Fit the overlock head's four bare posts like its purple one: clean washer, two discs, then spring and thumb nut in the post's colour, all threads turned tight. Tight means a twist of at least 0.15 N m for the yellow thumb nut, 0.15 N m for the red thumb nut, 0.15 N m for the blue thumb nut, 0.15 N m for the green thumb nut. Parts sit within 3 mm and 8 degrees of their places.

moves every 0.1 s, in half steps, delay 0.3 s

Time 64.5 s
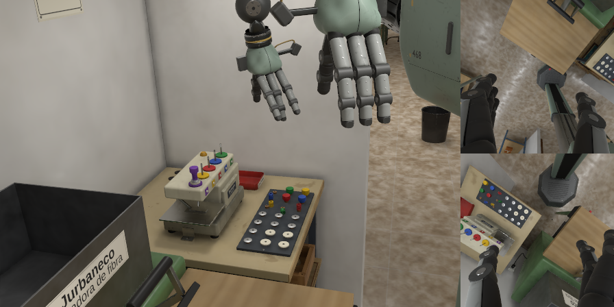C522 R518587525511599504531500405126t500424645i523602629m500574647r477602629e541494588 L537547405501600500484500599126t500576645i523426647m500426647r477426647e609471380

R497584570491524504500e526588579
R507584576493526503500e537584572
R514582583497528505500e549576572
R520576584501526506500e553566561
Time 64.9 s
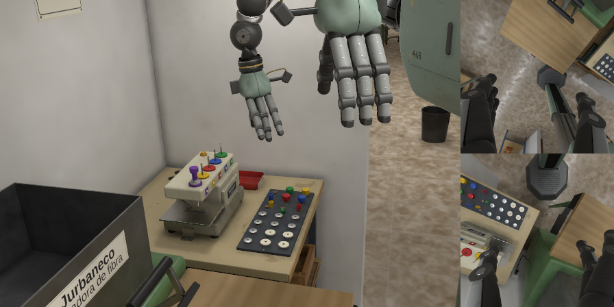C522 R514605538508599490514489402126t500424645i523602629m500574647r477602629e544514607 L537547406501600500484500599126t500576645i523426647m500426647r477426647e609471380

R527572584503524504500e558560556
R533566585505524503500e560552547
R539560584509524502500e559540543
R540552578509522502500
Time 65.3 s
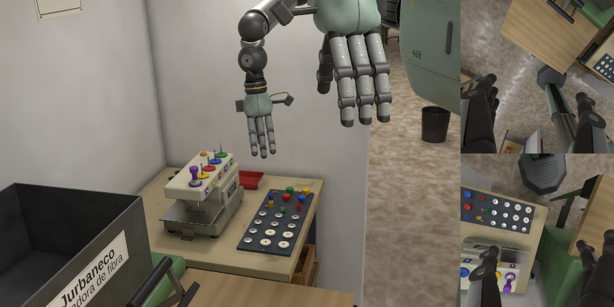C522 R517624557504599488495488401126t500424645i523602629m500574647r477602629e556529622 L537547406501600500484500599126t500576645i523426647m500426647r477426647e609471380

R540544572509518502500
R539534564508516500500
R537528556508514500500
R531520545508510500500
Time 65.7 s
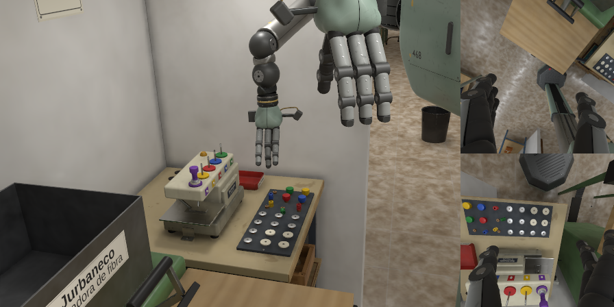C522 R524637575500600492477493403126t500424645i523602629m500574647r477602629e570536631 L537547406501600500484500599126t500576645i523426647m500426647r477426647e609471380

R527514535508508500500
R519510523506506499500
R512504512
R505500503
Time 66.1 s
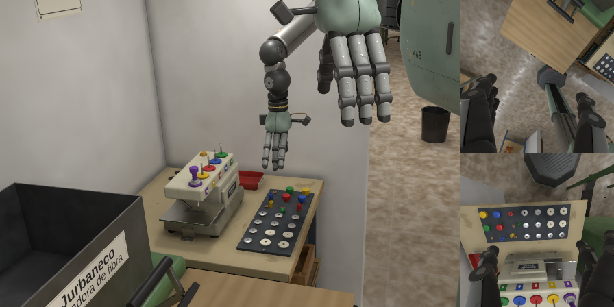C522 R531643587500600498468498405126t500424645i523602629m500574647r477602629e578538634 L537547406501600500484500599126t500576645i523426647m500426647r477426647e608471380

hold
hold
hold
hold
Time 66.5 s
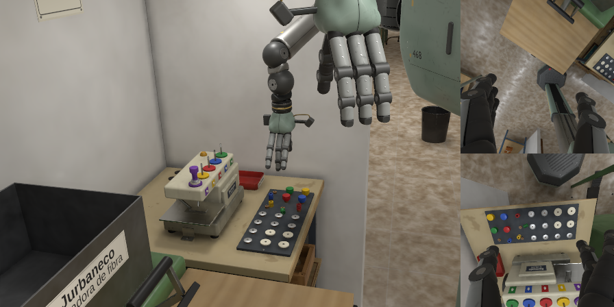C522 R533644589500600500466500406126t500424645i523602629m500574647r477602629e579539635 L537547406501600500484500599126t500576645i523426647m500426647r477426647e608471380

hold
R504496499
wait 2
R498510490500488502500t500501500
R492524479500476502500t500504500m500496500
R485540466500464500500t500507500m500493500
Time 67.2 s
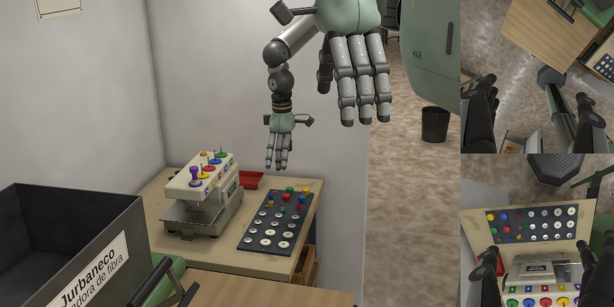C522 R534644589500600500466500406126t500424645i523602629m500574647r477602629e580539635 L537547406501600500484500599126t500576645i523426647m500426647r477426647e608471380

R477554458500458500500t500510500m500490500
R469570447500456500500t500511500m500489500
R468580439498456500500t500509500m500489500
R467582435498456500500t500508500m500489500
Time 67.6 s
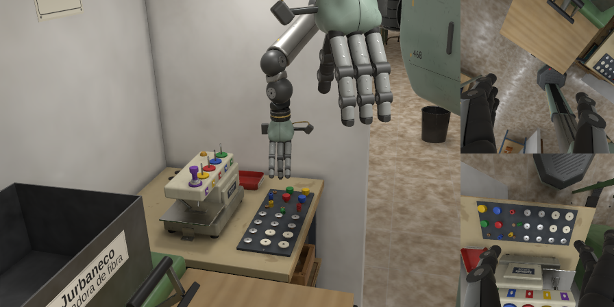C522 R530652583500600500491500400118t500431645i523602629m500567647r477602629e569540630 L537547406501600500484500599126t500576645i523426647m500426647r477426647e608471380

R467580437498456502500t500506499m500489499
R467582437498456502500t500506499m500489499
R468580441500456502500t500506499m500489498
R474568450500456502500t500507500m500489494
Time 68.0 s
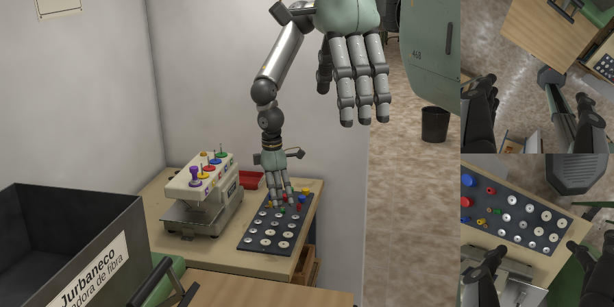C522 R522670570500600500524500403095t500441646i523602629m500553647r477602629e550548616 L537547406501600500484500599126t500576645i523426647m500426647r477426647e609471380

R480554461498458502500t500508500m500489490
R487538476498466500500t500509499m500489486e488534468
R496524489500476500500t500510496m500490489e496528480
R501514496500488502500t500510493m500491494
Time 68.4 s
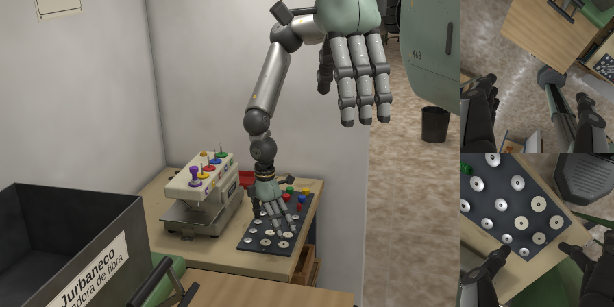C522 R515686559500600500554500416074t500447645i523602629m500539641r477602629e540558602 L537547405501600500484500599126t500576645i523426647m500426647r477426647e609471380

R502508500t500509491m500496498
Rt500509488m500497500
R500500500500500500500t500509490
Rt500509493
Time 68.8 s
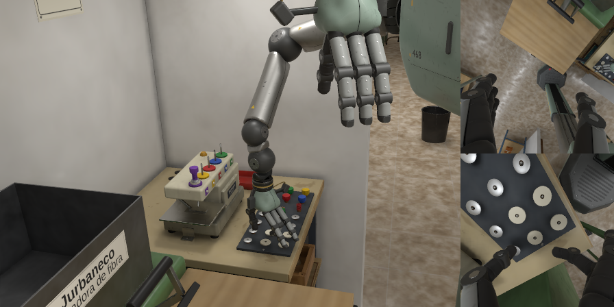C522 R514690557499600500564501423051t500459640i523602629m500528631r477602629e539562599 L537547406501600500484500599126t500576645i523426647m500426647r477426647e609471380

Rt500503502i500499501m500493498r500499501
Rt500496503i500501500m500499499r500501500
Rt500498500
R502500502t500502497m500503501
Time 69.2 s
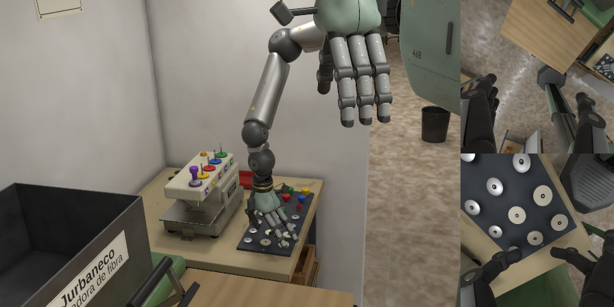C522 R514691557499600500564500423039t500469630i523602629m500526631r477602629e539562599 L537547405501600500484500599126t500576645i523426647m500426647r477426647e609471380

R502506502
R502512502
R502514502t500503499
R503516504i500502498r500502498
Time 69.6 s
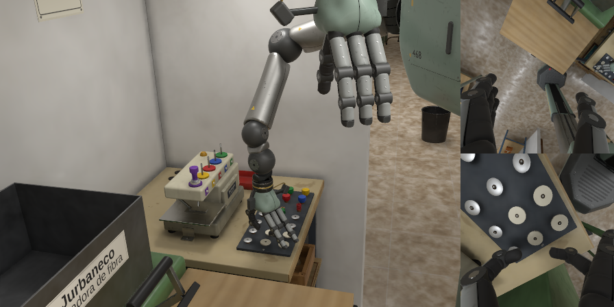C522 R514691557499600500564500423040t500469629i523601630m500526631r477601630e539562599 L537547405501600500484500599126t500576645i523426647m500426647r477426647e609471380

R503522504t500502500
R505526503
R502522502
R502516500t500502500i500502498m500498500r500502498
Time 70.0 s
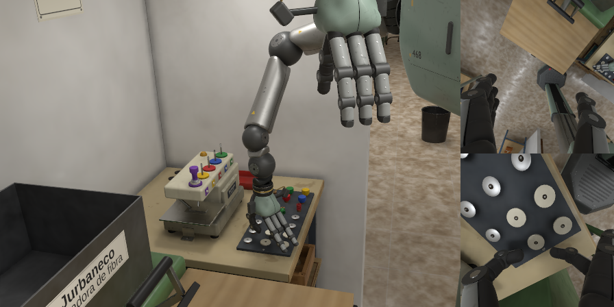C522 R514695558500600500564500423037t500471629i523601631m500527631r477601631e539565597 L537547405501600500484500599126t500576645i523426647m500426647r477426647e609471380

R502512500t500505500m500495500
R502506500
Rm500495500
Rt500503500m500495500
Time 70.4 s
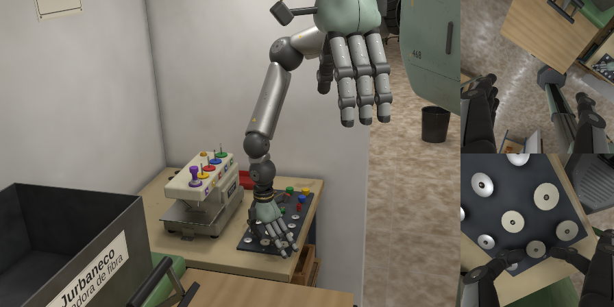C522 R515700558500600500564500423034t500473629i523600631m500525631r477600631e539568596 L537547405501600500484500599126t500576645i523426647m500426647r477426647e609471380

Rm500495500
Rt500503500m500495500
Rt500499500m500499500
Rt500501499i500501499m500496498r500501499
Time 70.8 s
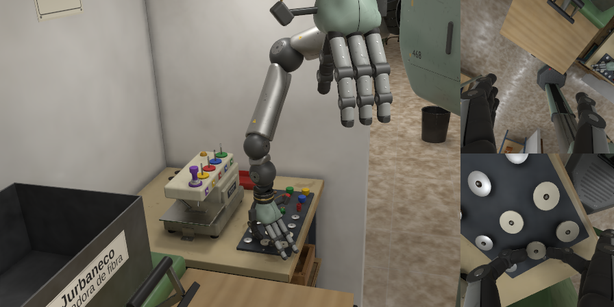C522 R514700558499600500564500423025t500477629i523600631m500519631r477600631e539568596 L537547405501600500484500599126t500576645i523426647m500426647r477426647e609471380

Rt500502498i500499501m500495497r500499501
Ri500497502r500497502
Rt500504498i500497503m500495498r500497503
Ri500496503m500494498r500496503
